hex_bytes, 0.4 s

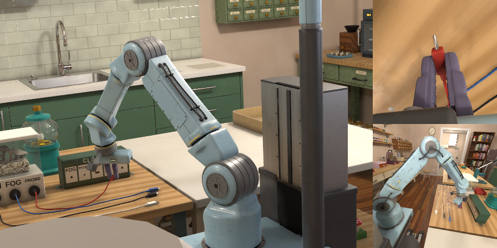R -277 602 1907, 6 97 22, 98 -2 -21, 11. Camera 653, -1 23 97, 100 6 0

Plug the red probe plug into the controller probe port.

78B57F7DC964816259FFE
